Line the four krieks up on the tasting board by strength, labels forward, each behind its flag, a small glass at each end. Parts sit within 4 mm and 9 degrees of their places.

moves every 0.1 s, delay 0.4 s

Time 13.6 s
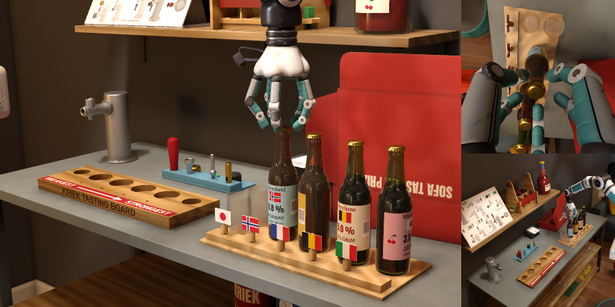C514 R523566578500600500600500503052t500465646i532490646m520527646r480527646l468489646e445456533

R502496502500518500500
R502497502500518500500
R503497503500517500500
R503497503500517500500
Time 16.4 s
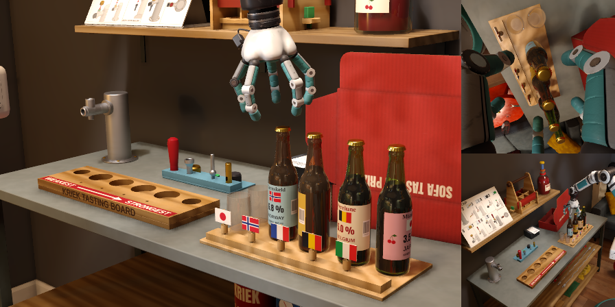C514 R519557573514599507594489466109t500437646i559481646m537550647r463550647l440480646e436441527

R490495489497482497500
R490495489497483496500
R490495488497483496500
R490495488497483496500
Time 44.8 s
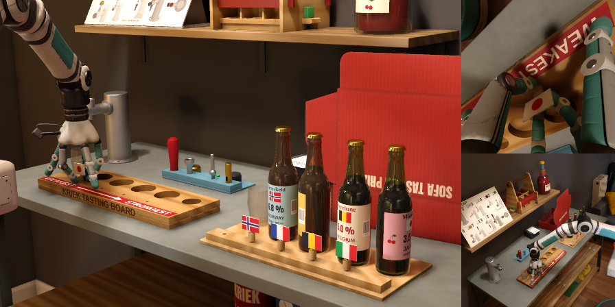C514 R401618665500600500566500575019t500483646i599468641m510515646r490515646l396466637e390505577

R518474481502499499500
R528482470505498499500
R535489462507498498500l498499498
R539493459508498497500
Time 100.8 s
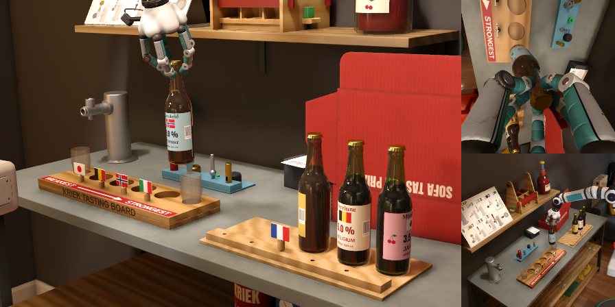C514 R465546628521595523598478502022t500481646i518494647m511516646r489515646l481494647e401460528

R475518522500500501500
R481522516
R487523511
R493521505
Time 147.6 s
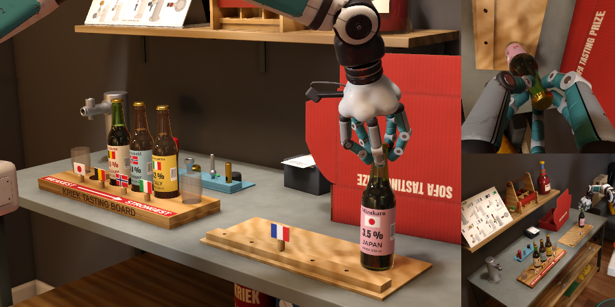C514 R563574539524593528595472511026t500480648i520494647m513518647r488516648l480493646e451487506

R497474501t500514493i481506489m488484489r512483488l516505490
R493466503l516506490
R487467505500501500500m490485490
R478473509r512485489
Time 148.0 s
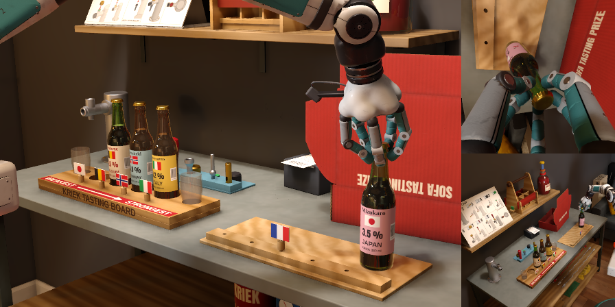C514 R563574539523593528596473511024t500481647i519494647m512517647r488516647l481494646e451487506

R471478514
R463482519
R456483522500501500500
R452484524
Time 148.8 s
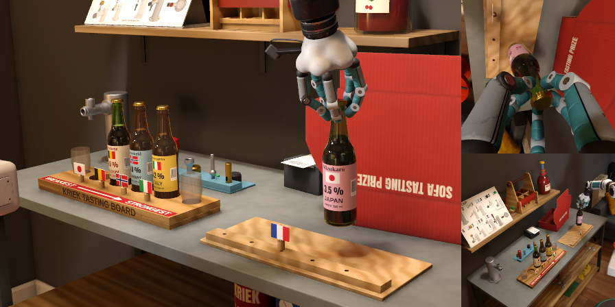C514 R543555549524593528596472509022t500481647i518494647m511516646r488515647l482493646e435471508

R451490528499501501500
R451490529
R452491529500501500500
R452492529500502501500
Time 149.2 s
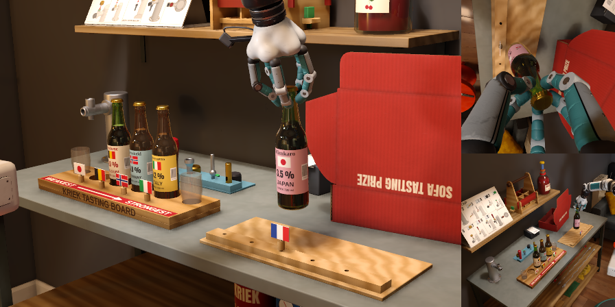C514 R523551560524593527596473507022t500481647i518494647m511516646r488515647l482493646e419461509

R453492530
R454493532500501501500
R454494532
R454494533500501500500
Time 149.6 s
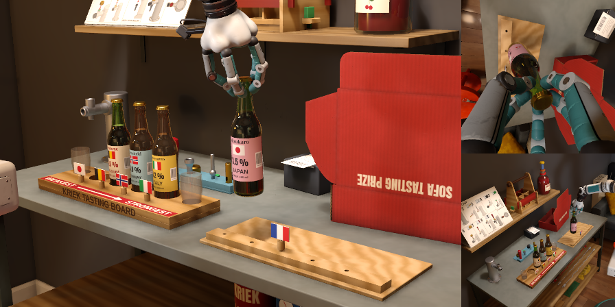C514 R502548573524594526596473506022t500481647i518494647m512516646r489515647l482494646e405455509

R454494533
R455495534500501501500
R456496534
R457496535500501501500
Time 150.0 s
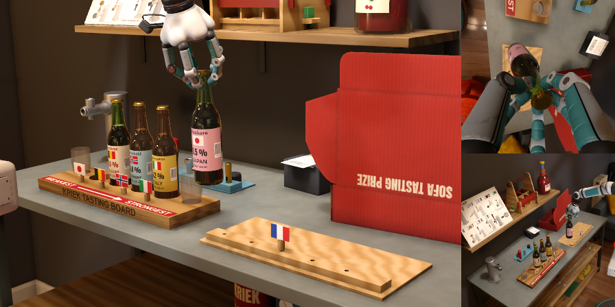C514 R482546586524594525596474504022t500481647i518494647m512516646r489515647l482494646e395453508

R457496535
R457496535501501501500
R457497535501501501500
R458497536500501501500
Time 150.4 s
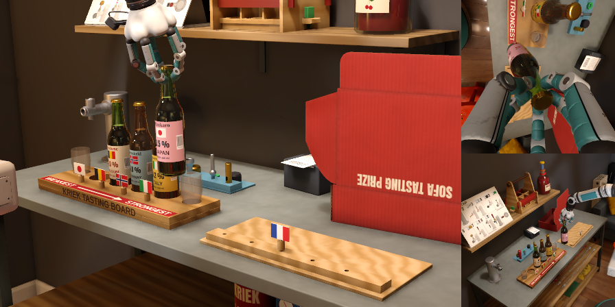C514 R463545601524594524597474503022t500481647i518494647m512516646r489515647l482494646e390452509

R459498537
R459498537500501500500
R459498536
R459498537500501501500
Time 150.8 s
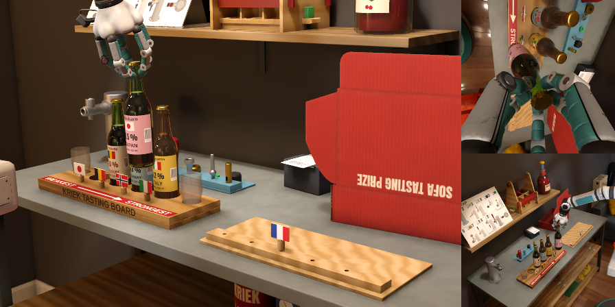C514 R444545617524594523597475501022t500481647i518494647m512516646r489515647l482494646e389453513

R461498538
R464499540501501501500
R468500542
R475500545500501500500
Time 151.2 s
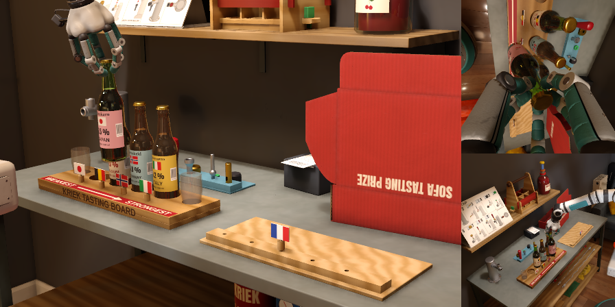C514 R426545633524594522597475500022t500481647i518494647m512516646r489515647l482494646e387455523

R482500546500501500500
R492501545
R500501541501501501500
R505505533i482507489m492485492r512485490
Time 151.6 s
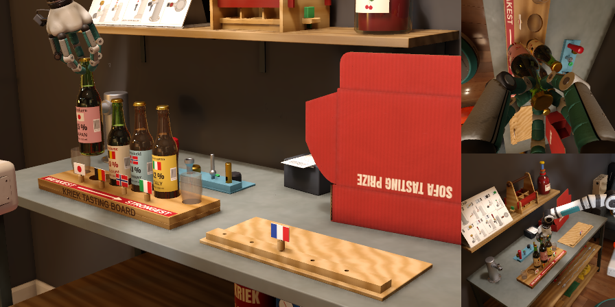C514 R411546651524595522597476498022t500481647i518494647m512516646r489515647l482494646e385461537

R507511525
R507522515
R505531508
R503532502
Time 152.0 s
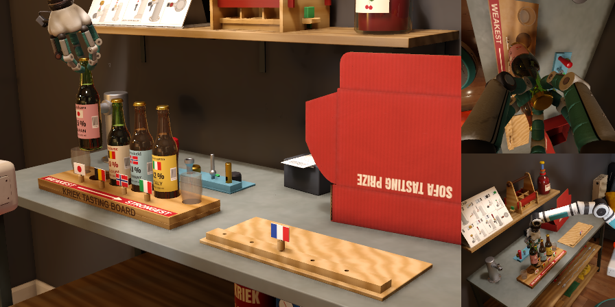C514 R408548670524595520597477496022t500481647i518494647m512516646r489515647l482494646e385473554

R501526499
R500514498
hold
hold
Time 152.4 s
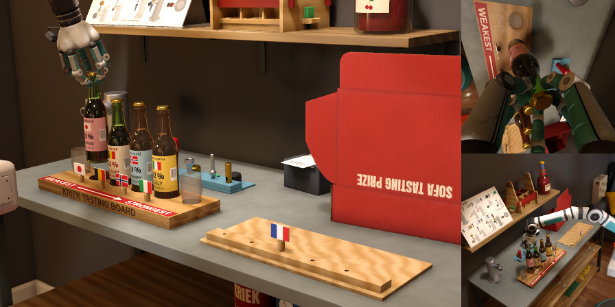C514 R410559677524595521597477497022t500481647i518494647m512516646r489515647l482494646e386482563

hold
hold
hold
R501497497500501500500
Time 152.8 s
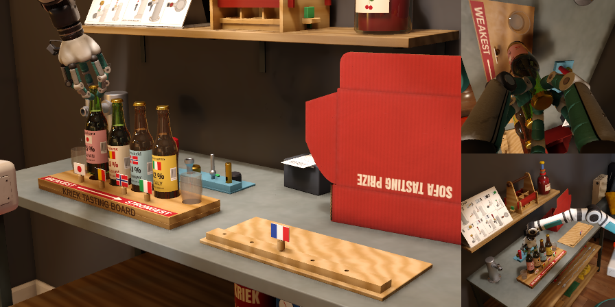C514 R410565677524595521597477497022t500481647i518494647m512516647r489515647l482494646e386483564

R502497497
R502496497500500500500
hold
R500497498
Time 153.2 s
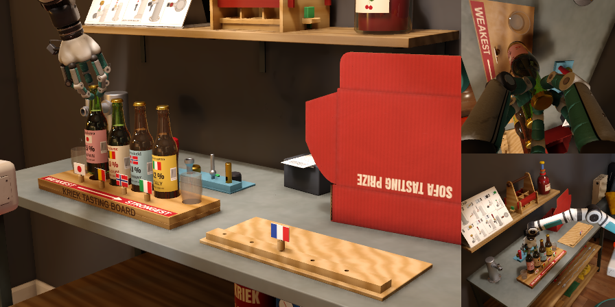C514 R410565677524595521597477496022t500481647i518494647m512516647r489515647l482494646e386483564

hold
R500499499
R501501500
R501505500
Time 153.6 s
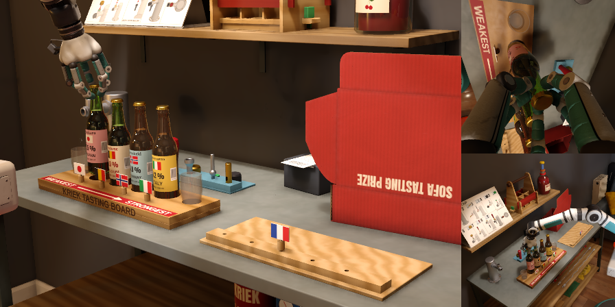C514 R411565677524595521597477496022t500481647i518494647m512516647r489515647l482494646e386483564

R501508499
R500510498
R499510497
R499508496
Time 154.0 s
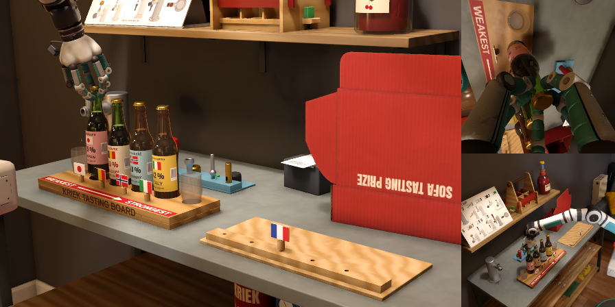C514 R411566677524595521597477496022t500481647i518494647m512516647r489515647l482494646e386484565

R500503497
hold
hold
R500499498t500509496i488504494m494491495r507490494l509504495
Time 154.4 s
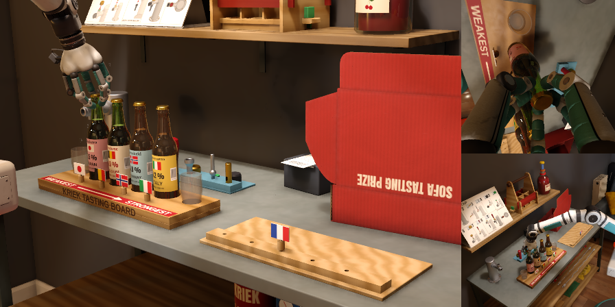C514 R411572677524595521597477496022t500481647i518494647m512516647r489515647l482494646e387485565

Rt500501499i498501499m499498499r501498499l502501499
Rt500499500i501500500m501500500r500501500l499500500
Rm501500500r500501500
R501499499t500499500i501500500m501500500l499500500
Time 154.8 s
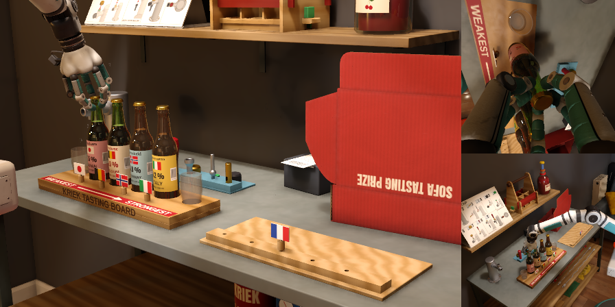C514 R411572677524595521597476496022t500481647i518494647m512516647r489515647l482494646e386485565

Rm501501500r500501500
Rt500496499i504499499m502503499r498503499l496499499
Rt500492499i507498499m504506499r495507499l491498499
Rt500490500i508497500m505507500r494508500l487496500
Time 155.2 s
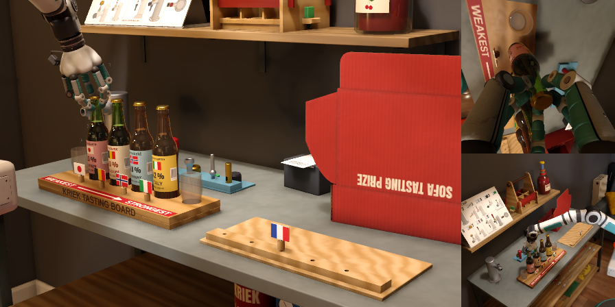C514 R410572677524595521597477496026t500479647i520494647m513517647r488517647l480493646e386485565

Rt500493500m503505500r496506500l490497501
Rt500497500l497499501
R500497498l502501501
R500488498
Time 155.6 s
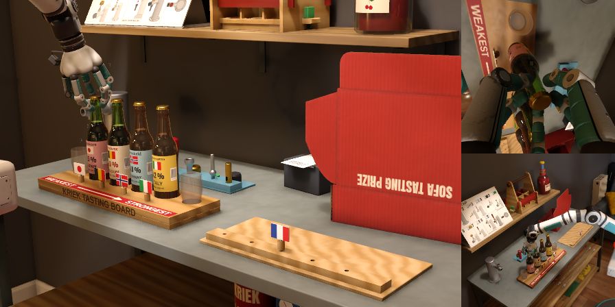C514 R411572677524595521597477496035t500474646i524492646m515520646r485520646l475492645e387485566

R500477498t500498500i503499500m502502500r498502500l499500500
R499471497t500495500i506498500m504505500r496505500l495498500
R497471494501500501500t500492500i509497500m506508500r494507500l492497500
R489475486503499503500t500490500i510497500m506509500r494509500l490497500
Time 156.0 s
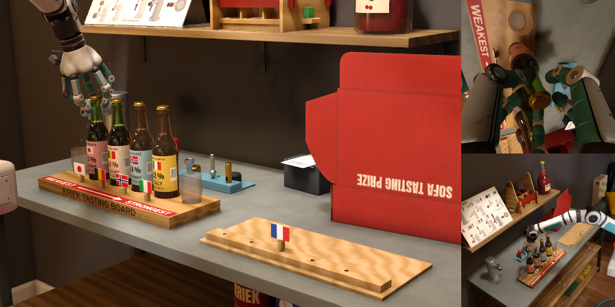C514 R411572677524595521597477496045t500469647i529491647m518524646r482525647l470490647e387485566

R482480477506499505500
R475484468507499508500r497504500
R470488463507498510500
R469491463505498511500
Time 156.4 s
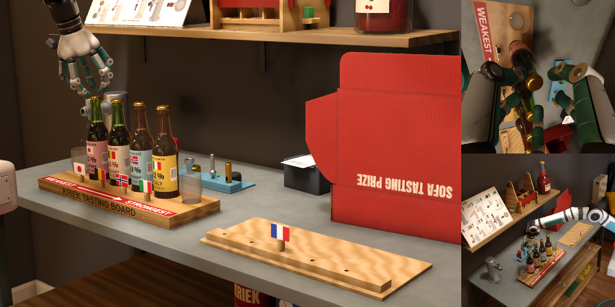C514 R409561675523595522597478496057t500463647i535489647m522529646r478530647l465489647e386482563

R472494465503498510500
R478496473502499507500
R485497481
R492498490
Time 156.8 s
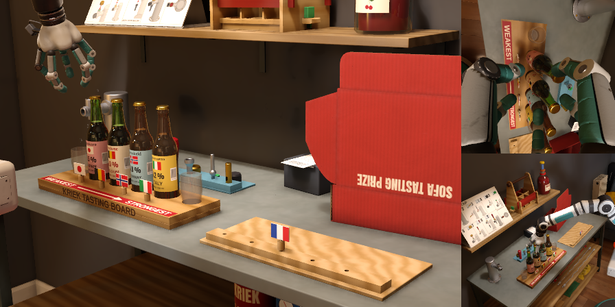C514 R398555662511594532599490497069t500457647i540487647m525534646r475535647l459487647e384467547

R498499496499500501500
hold
hold
hold
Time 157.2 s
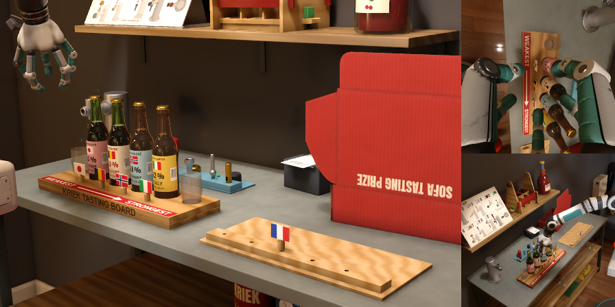C514 R389553652503594534600498498069t500457647i541487647m525534646r475535647l459487647e382460536

hold
hold
hold
hold
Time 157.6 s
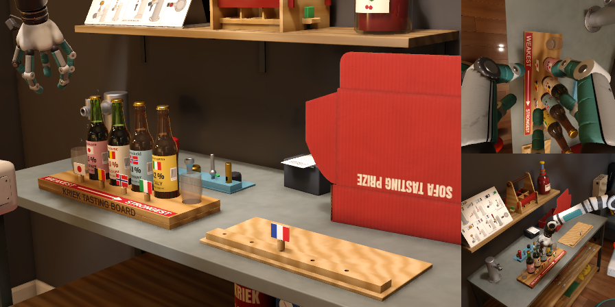C514 R389554652502594533600498498069t500457647i541487647m525534646r475535647l459487647e382460535

hold
hold
hold
hold
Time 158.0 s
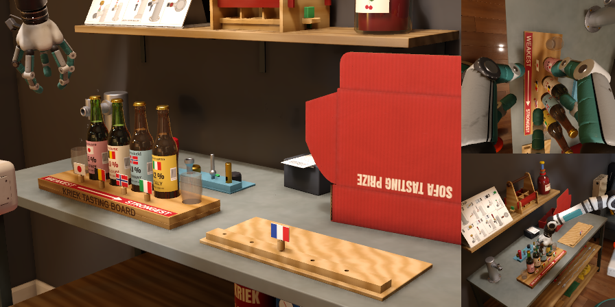C514 R389554652502594533600498498069t500457647i541487647m525534646r475535647l459487647e382460535

hold
hold
hold
hold
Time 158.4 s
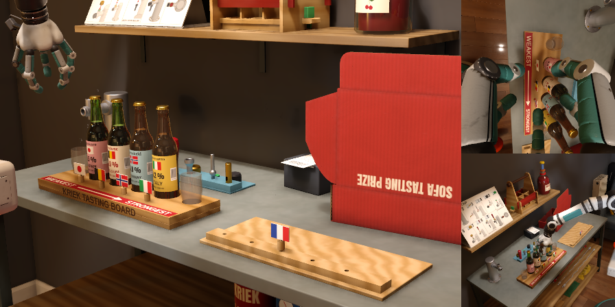C514 R389554652502594533600498498069t500457647i541487647m525534646r475535647l459487647e382460535

hold
hold
hold
hold
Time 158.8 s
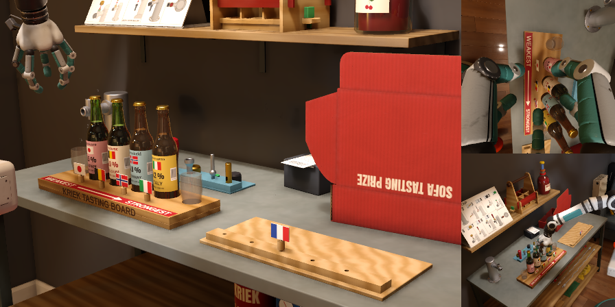C514 R389554652502594533600498498069t500457647i541487647m525534646r475535647l459487647e382460535

done
